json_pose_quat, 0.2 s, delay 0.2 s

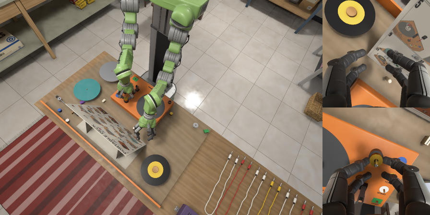R 519 145 106, 0 0 -100, 39 -92 0, 24, tips 18 -19 147, 18 20 147, -18 19 146, -18 -19 146. L 661 411 133, 47 17 -87, 60 -78 17, 42, tips 18 29 146, 18 -29 146, -18 -30 147, -18 30 147. Base. Camera 876 588 1114, -39 -20 -90, -61 78 10
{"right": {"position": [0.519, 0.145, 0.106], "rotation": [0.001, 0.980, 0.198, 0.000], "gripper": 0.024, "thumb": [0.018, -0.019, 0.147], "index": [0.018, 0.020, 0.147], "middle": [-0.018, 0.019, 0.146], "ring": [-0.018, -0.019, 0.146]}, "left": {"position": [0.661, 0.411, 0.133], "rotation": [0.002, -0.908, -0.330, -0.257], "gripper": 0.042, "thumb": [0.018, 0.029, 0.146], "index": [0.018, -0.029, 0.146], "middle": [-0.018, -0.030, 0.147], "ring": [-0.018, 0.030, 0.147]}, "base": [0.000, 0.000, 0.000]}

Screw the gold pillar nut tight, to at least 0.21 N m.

{"right": {"position": [0.521, 0.162, 0.105], "rotation": [0.003, 0.964, -0.266, 0.002], "gripper": 0.006, "thumb": [0.018, -0.007, 0.143], "index": [0.018, 0.000, 0.140], "middle": [-0.018, 0.002, 0.140], "ring": [-0.018, -0.002, 0.140]}, "left": {"ring": [-0.018, 0.030, 0.146]}}
